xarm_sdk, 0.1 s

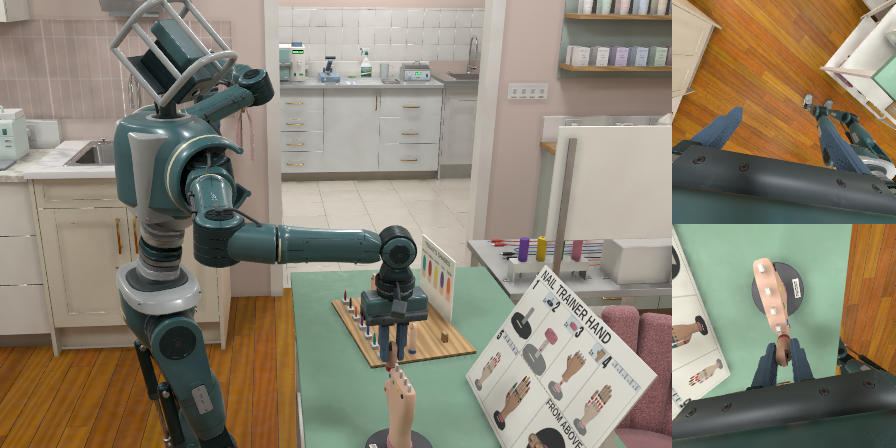R 224 -666 181, 1 1 -100, -96 28 -1, 19. L 294 494 376, 0 0 -100, 0 -100 0, 110. Base. Camera -385 -1530 801, 46 82 -33, 87 -49 1
right.set_servo_cartesian([224.0, -666.0, 180.8, -179.7, 0.7, -106.3])
right.set_gripper_position(143)
left.set_servo_cartesian([294.0, 494.4, 376.4, -180.0, 0.0, -0.1])
left.set_gripper_position(850)
base.move(0.0, 0.0, 0.0)

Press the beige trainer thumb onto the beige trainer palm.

right.set_servo_cartesian([224.7, -666.7, 175.8, -179.7, 0.7, -106.2])
right.set_gripper_position(3)
base.move(0.0, 0.1, 0.0)
